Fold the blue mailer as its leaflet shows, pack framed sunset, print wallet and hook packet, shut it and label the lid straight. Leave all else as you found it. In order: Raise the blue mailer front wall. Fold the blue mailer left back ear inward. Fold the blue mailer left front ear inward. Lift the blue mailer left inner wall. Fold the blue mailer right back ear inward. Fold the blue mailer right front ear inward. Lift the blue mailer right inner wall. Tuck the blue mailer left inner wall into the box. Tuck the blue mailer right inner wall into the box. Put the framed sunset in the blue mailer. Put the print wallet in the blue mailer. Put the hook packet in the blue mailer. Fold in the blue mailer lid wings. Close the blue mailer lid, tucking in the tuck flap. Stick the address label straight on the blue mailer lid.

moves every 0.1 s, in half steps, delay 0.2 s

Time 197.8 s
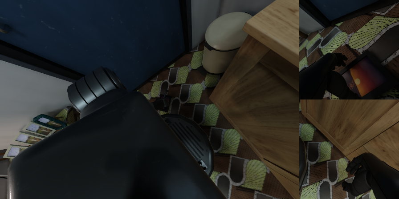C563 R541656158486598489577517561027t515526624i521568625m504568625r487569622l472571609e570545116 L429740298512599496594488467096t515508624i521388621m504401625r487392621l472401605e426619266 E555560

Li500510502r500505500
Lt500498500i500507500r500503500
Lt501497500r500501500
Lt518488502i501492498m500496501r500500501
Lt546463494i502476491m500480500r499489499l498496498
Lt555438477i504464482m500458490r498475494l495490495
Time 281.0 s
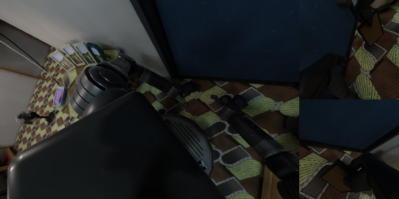C564 R556700281500600500578500563007t516536624i522559625m504558625r488556621l472556609e562606205 L498690301494600497408493460096t515512623i521394624m504394625r488393622l472396602e422594323 E555560

R504438502e474430503 L504440500e502440488
R502432500e474426501 L502434500e500436488
R498442498500500500500e470432501 L500442498500500500500e500440488
R500450500e466436505 L500450498e502444486
R498454498t497522491e466438507 L498454498e502446486
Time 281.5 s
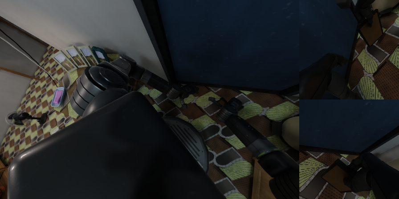C565 R564701286501600501579499561007t516536624i522559625m504558625r488556621l472556609e564607209 L507692307495600499408495462096t515512623i521394624m504394625r488393622l472396602e430596328 E555560

R500452498e466438508 L498454498e502446486
R498454496e464438508 L498454498e504446486
R496456498e458440510 L498456496e504448484
R496456498e458442510 L496456498500498502500e504448486
R496460496e454444512 L496460494e504450484
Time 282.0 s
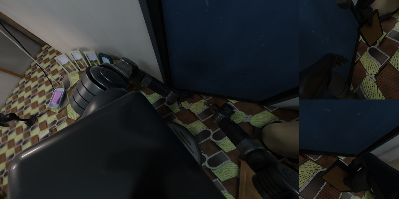C566 R574707291501600501580499560007t515536624i522559625m504558625r488556621l472556609e564608216 L517698313495600499407495464096t515512623i521394624m504394625r488393622l472396602e440600333 E555560

R496470494498500502500e440448521 L494470496498500502500e506454482
R492486494e442464523 L494484496e506470484
R494496496 L496496496
hold
hold
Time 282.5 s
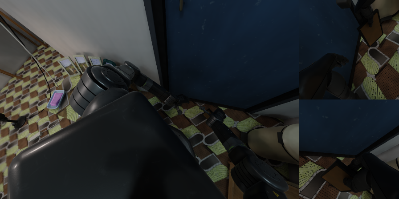C565 R581715295500600500581500559007t515536624i522559625m504558625r488556621l472556609e559611225 L525705318494600498407494465096t515512623i521394624m504394625r488393622l472396602e450604335 E555560

hold
hold
R500496500
hold
hold
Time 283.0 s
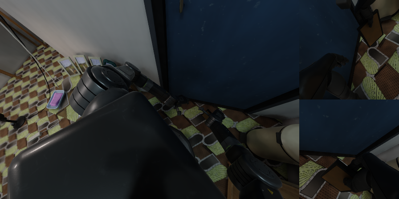C565 R581715295500600500581500559007t515536624i522559625m504558625r488556621l472556609e558611225 L524706318494600498407493465096t515512623i521394624m504394625r488393622l472396602e450604335 E555560

hold
B497498499
B490495498
B480490496
B470486494
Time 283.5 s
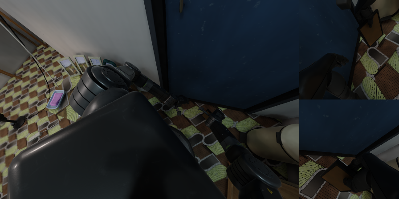C566 R581716295500600500581500559007t515536624i522559625m504558625r488556621l472556609e558611225 L524706317494600498407493465096t515512623i521394624m504394625r488393622l472396602e450604334 E555560

B462481492
B455478491
B449475490
B444473488
Ri498484493m501494497r501495498 B440471487
